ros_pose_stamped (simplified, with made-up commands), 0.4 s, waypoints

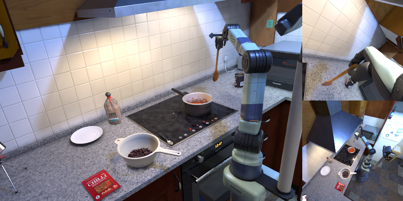R 501 -355 399, 37 -25 -89, 75 -49 45, 4, tips 16 37 123, 20 55 124, 5 57 124, -12 52 122, -28 54 109. Camera -501 869 755, 76 -49 -41, -58 -81 -11
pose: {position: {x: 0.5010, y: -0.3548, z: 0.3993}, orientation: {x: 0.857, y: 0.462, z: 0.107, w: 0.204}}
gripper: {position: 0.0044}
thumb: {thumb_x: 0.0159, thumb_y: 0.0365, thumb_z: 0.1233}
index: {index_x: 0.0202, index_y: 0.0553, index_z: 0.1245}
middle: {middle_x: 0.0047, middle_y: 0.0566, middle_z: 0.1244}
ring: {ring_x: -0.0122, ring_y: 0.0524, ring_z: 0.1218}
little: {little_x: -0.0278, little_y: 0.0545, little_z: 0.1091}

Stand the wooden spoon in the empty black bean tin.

pose: {position: {x: 0.5011, y: -0.4668, z: 0.3955}, orientation: {x: 0.884, y: 0.393, z: 0.103, w: 0.232}}
gripper: {position: 0.0000}
thumb: {thumb_x: 0.0175, thumb_y: 0.0493, thumb_z: 0.1185}
index: {index_x: 0.0202, index_y: 0.0483, index_z: 0.1225}
middle: {middle_x: 0.0048, middle_y: 0.0514, middle_z: 0.1221}
ring: {ring_x: -0.0122, ring_y: 0.0527, ring_z: 0.1217}
little: {little_x: -0.0276, little_y: 0.0544, little_z: 0.1091}
